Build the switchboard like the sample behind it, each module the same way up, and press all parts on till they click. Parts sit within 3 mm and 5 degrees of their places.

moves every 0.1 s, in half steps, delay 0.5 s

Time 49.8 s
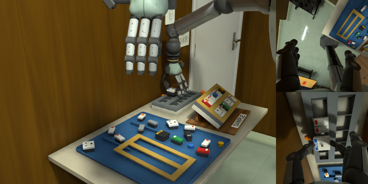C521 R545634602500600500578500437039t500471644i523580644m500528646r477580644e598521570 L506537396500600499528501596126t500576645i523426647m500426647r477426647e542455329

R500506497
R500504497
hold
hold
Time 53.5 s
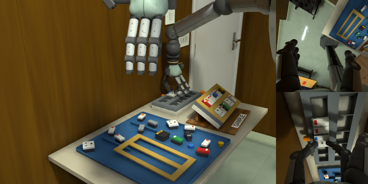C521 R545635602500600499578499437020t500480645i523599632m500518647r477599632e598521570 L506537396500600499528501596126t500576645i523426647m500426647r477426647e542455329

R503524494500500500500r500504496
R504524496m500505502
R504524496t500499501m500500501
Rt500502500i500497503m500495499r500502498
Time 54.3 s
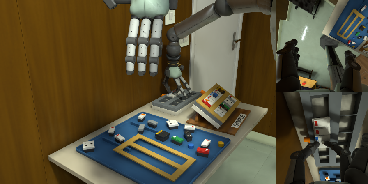C521 R544637603499600501577502436013t500484643i523602629m500515645r477598633e597523569 L506537395500600500528500596126t500576645i523426647m500426647r477426647e541455330

Ri500493505r500495503
R506508495t500502500i500496503m500495499r500498501
R503480497t500493502i500503498m500506502r500505496
R500448500t500482503i500508493m500519503r500511492
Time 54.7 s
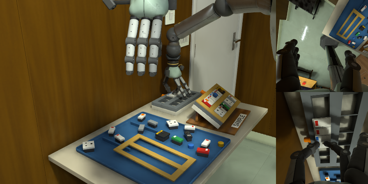C521 R544637603499600501577502436010t500485642i523596634m500513644r477594637e598523569 L506538395500600500528500596126t500576645i523426647m500426647r477426647e541455330

R502420496499502499500t500479502i500510491m500524502r500511491
R508408479500516500500m500518501r500508493e532456511
R510404452500538500500i500505496e544456511
R510420432500554497500
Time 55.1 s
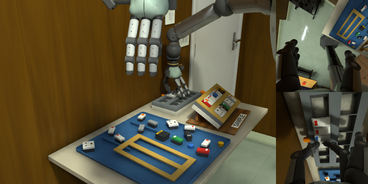C521 R544636602500600500577500436009t500485643i523592638m500511644r477591638e598522570 L506538396500600499527501596126t500576645i523426647m500426647r477426647e542455330

R508440424499564499500
R508462424499568499500
R508470424499568499500
R509478420499570499500
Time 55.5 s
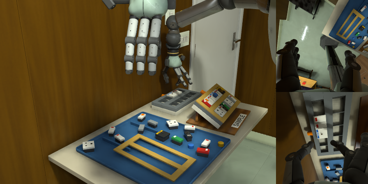C521 R545618598500600500567500426051t500465645i523602629m500534646r477599633e607513572 L506537396500600499527501596126t500576645i523426647m500426647r477426647e542455329

R509484420499570499500
R511488418499570499500
R511494421500568500500
R509498422499568501500
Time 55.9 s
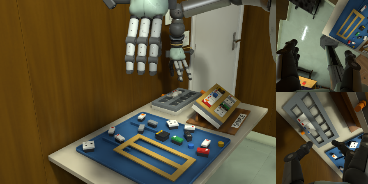C521 R546607582500600500524500403053t500464645i523603629m500535647r477599633e615511573 L506537396500600499528501596126t500576645i523426647m500426647r477426647e542455330

R509502422499570501500e490496498 Le499500501
R509506422500568500500
R508508421500570500500
R509514420499570501500
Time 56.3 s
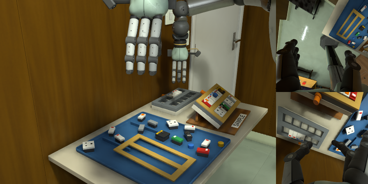C521 R549605564500600500471500404053t500464645i523603629m500535647r477599633e617512573 L506537396500600499528501596126t500576645i523426647m500426647r477426647e542455329

R508520421499568501500
R509528420499570501500
R511536421499570501500
R509550425499568501500e445520489
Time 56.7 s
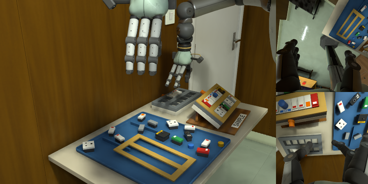C521 R551606547499600500427499432053t500464645i523603629m500535647r477599633e615512573 L506537396500600499528501596126t500576645i523426647m500426647r477426647e542455330

R508568427500564500500
R506578439500552500500
R505576465499530501500
R503566486499514501500
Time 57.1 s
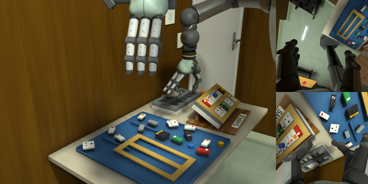C521 R552613530498600500403498478053t500464645i523603629m500535647r477599633e607515572 L506537396500600499528501596126t500576645i523426647m500426647r477426647e542455330

R503546497
R503526500
R503512500
R501504499
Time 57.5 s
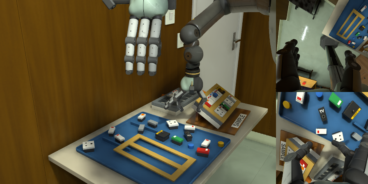C521 R554629517499600500401499515053t500464645i523603629m500535647r477599633e595524568 L506538395500600499528500596126t500576645i523426647m500426647r477426647e542455330

hold
hold
hold
hold
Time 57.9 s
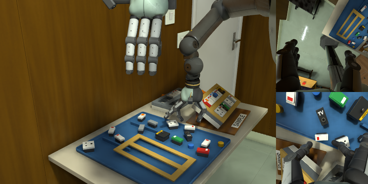C521 R554636517499600500401499517053t500464645i523603629m500535647r477599633e594527568 L506537396500600499528501596126t500576645i523426647m500426647r477426647e542455329

hold
R503500500
hold
hold
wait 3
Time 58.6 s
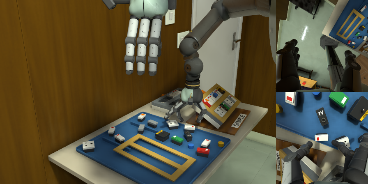C521 R554637517498600500401498517053t500464645i523603629m500535647r477599633e594527568 L506537396500600499528501596126t500576645i523426647m500426647r477426647e542455330

hold
R502510496501504501500
R502522493
R503528494500504500500
R502528496e486512491
R501518499e489504494
R501508499
R501504499
